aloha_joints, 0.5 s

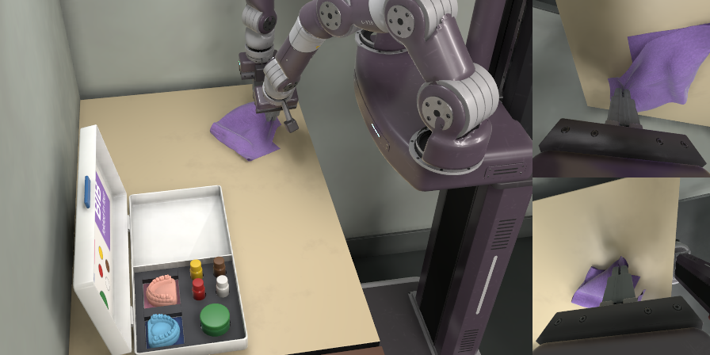R joints 33 39 31 110 -65 0 -58, 311 -352 49, 1 0 -100, -100 0 -1, 2. L joints -57 39 58 53 83 15 -109, 295 -274 54, 2 -51 -86, 100 5 -1, 2. Torso joints 754. Base. Camera 530 1082 1088, -12 -73 -67, -99 16 0
[-0.986, 0.684, 1.014, 0.934, 1.443, 0.270, -1.906, 0.02, 0.577, 0.675, 0.540, 1.922, -1.139, -0.003, -1.013, 0.02, 0.754, 0.000, 0.000, 0.000]

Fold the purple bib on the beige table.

[-0.909, 0.476, 1.068, 1.073, 1.339, 0.254, -1.924, 0.00, 0.526, 0.840, -0.043, 2.252, -0.431, 0.056, -1.733, 0.00, 0.756, 0.000, 0.000, 0.000]
